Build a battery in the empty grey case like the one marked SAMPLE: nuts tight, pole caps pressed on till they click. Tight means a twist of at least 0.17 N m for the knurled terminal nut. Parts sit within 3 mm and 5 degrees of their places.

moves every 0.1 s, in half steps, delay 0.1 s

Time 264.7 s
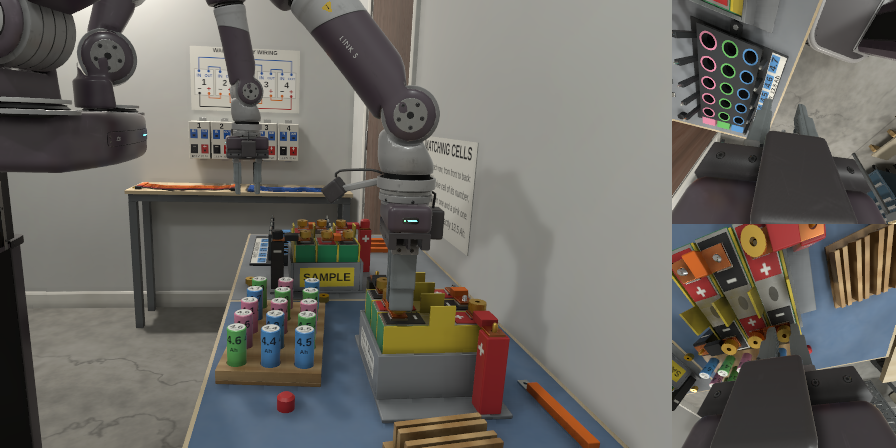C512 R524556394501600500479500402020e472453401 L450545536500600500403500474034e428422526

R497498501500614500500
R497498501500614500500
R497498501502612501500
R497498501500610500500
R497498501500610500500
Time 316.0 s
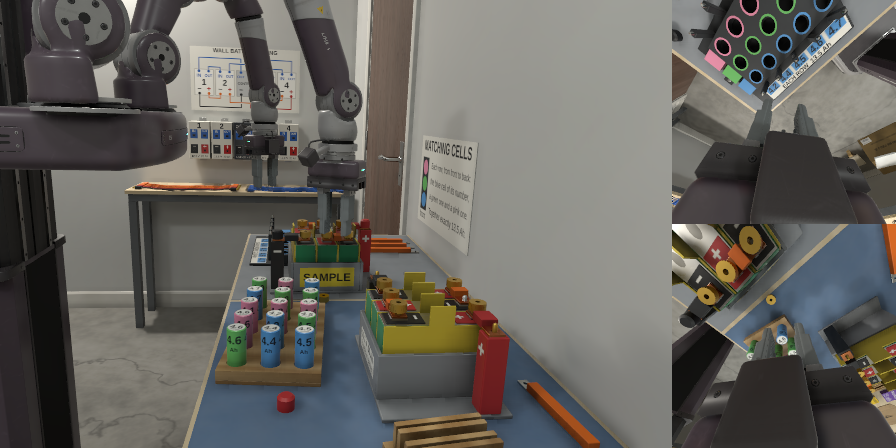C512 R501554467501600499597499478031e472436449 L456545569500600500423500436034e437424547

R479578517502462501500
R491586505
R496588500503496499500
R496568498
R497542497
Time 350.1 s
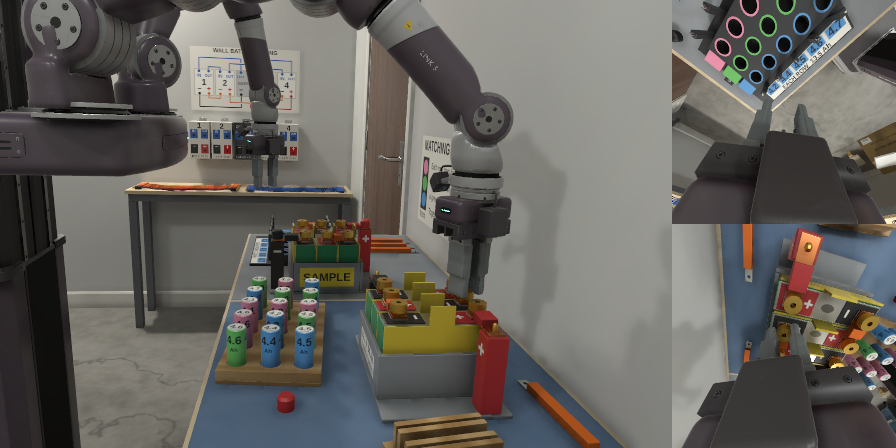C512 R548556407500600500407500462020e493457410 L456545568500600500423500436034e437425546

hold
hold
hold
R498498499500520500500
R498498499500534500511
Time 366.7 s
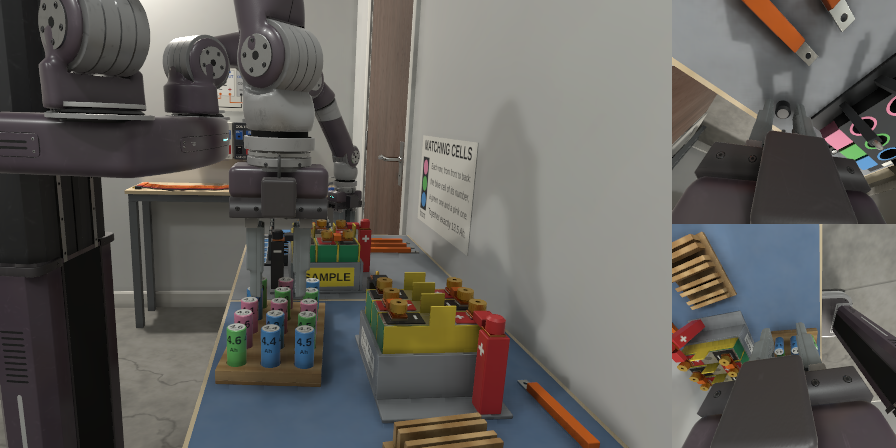C512 R488545370500600500400500491035e465424385 L510584601500600500420500440030e479477565

L498496500502498500470
hold
L498498498500500500500
hold
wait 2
L500480500
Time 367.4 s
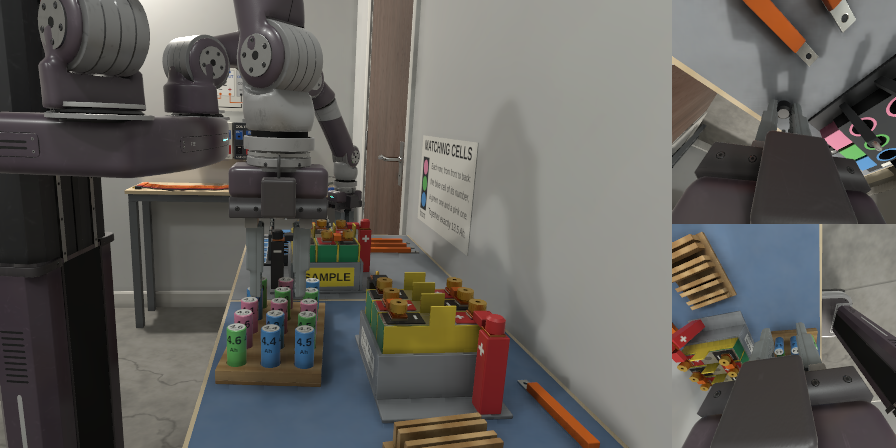C512 R488545370500600500400500491035e465424385 L510584601500600500421500439021e479477565

L500458500
L498424498
L496396497
L500378492500504502500
L500382478498506502500
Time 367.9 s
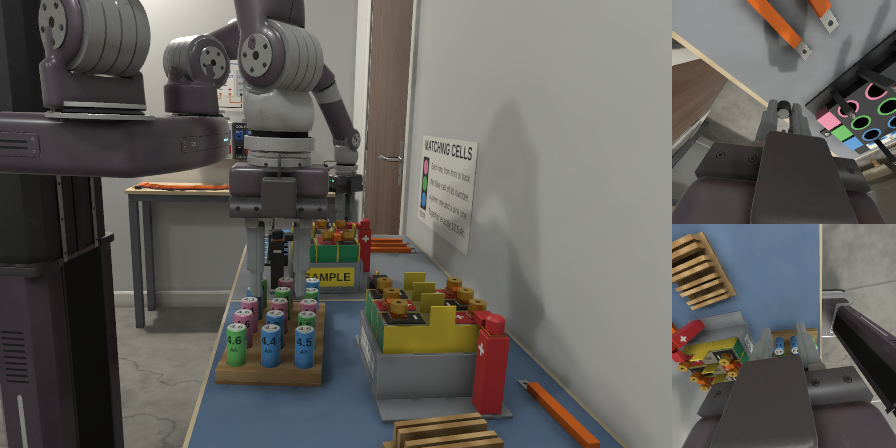C512 R488545370500600500400500491035e465424385 L510566601501600501420501440021e477457562

L502398451498508502500
L503420423498510500500
L504450397498510500500
L505476383498510502500
L505490374500512502500
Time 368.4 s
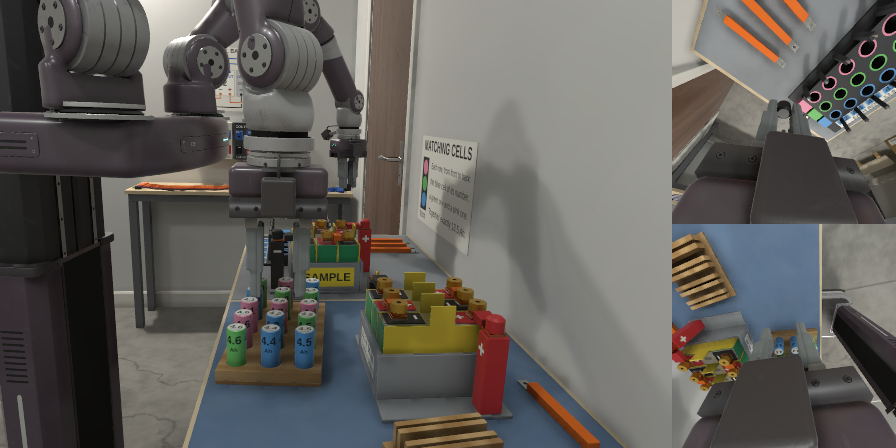C512 R488545370500600500400500491035e465424385 L511545583501600501416501446021e477436548

L505496373498512502500
L505498374498510500500
L505500373498510500500
L507498373498512500500
L507498373498512500500
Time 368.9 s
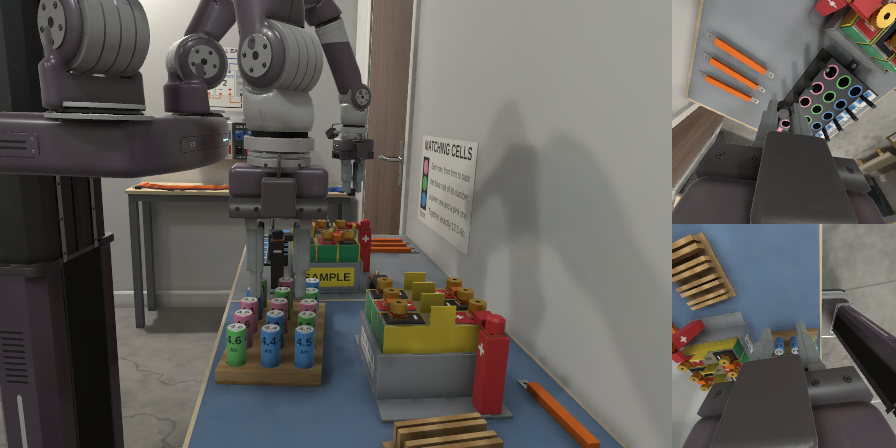C512 R488545370500600500400500491035e465424385 L513545549500600501411501455021e480429529

L507500375498512500500
L505500374498512500500
L505498374496512499500
L505498373496512501500
L507500375498510502500
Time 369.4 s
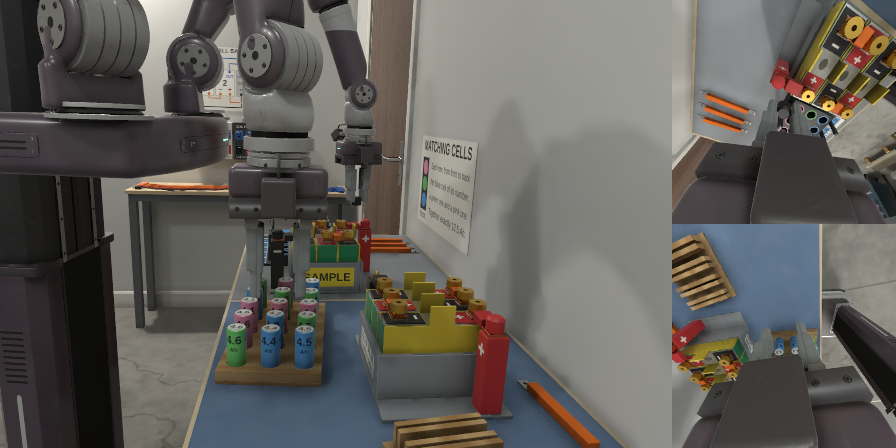C512 R488545370500600500400500491035e465424385 L515545515500600501406501466021e482427509

L507500377498510500500
L505500373498512500500
L507500373496512499500
L507500375496512499500
L507500375498512500500
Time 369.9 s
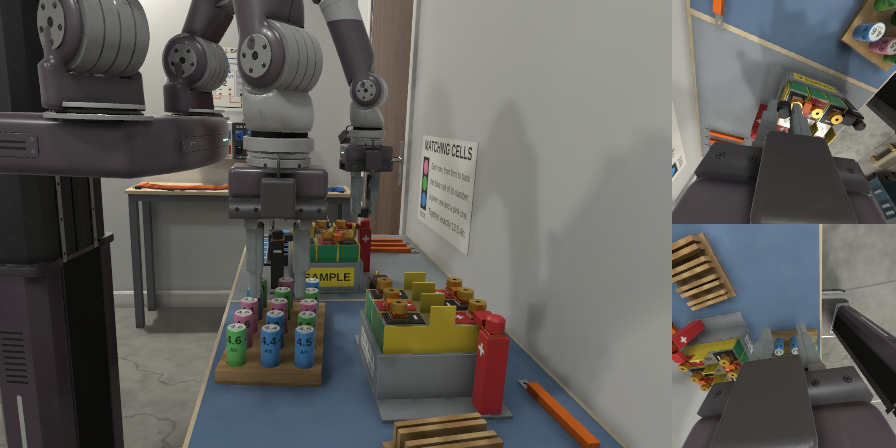C512 R488545370500600500400500491035e465424385 L518545481500600501403500475021e483429489

L507500375498510500500
L507500375496510499500
L505500373496512501500
L504500378498512502500
L506502389498510500500
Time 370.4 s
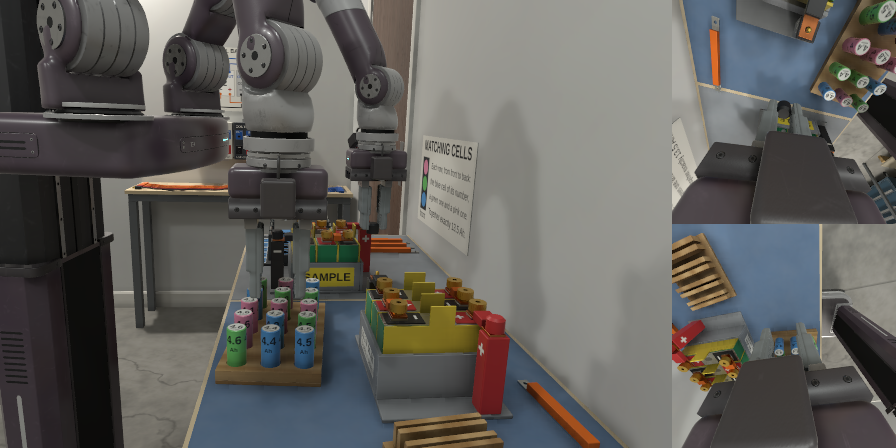C512 R488545370500600500400500491035e465424385 L519545447500600501401500486021e482436470

L504506407498508500500
L502510437
L501512465
L501508486498502498500
L499502496
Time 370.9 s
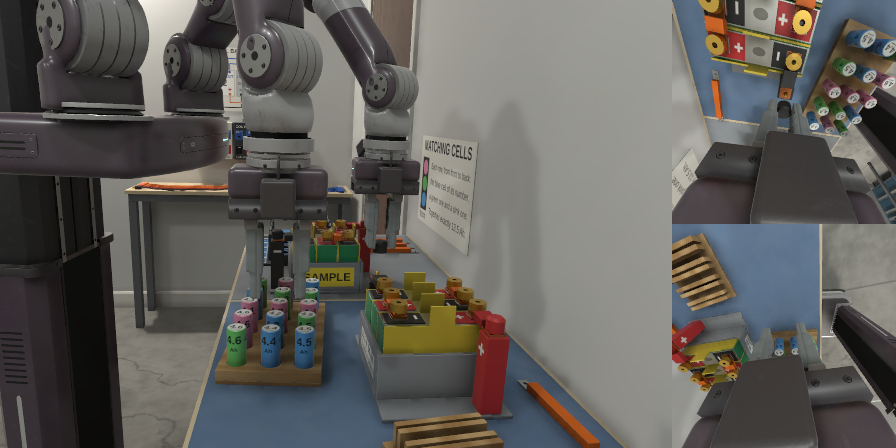C512 R488545370500600500400500491035e465424385 L520547429500600501400500490021e482443461

L498498500498500500500
hold
hold
hold
hold
L497498504
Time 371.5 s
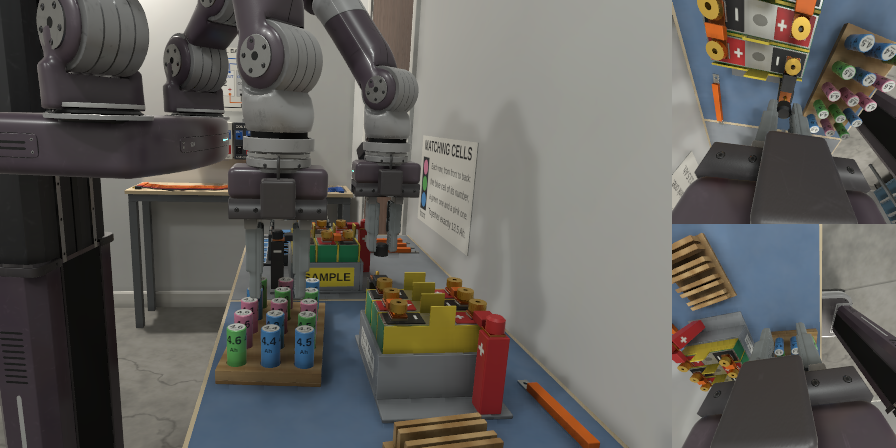C512 R488545370500600500400500491035e465424385 L521547429500600500400500491021e482443462

L499498506
hold
hold
hold
L495510503
L493522503
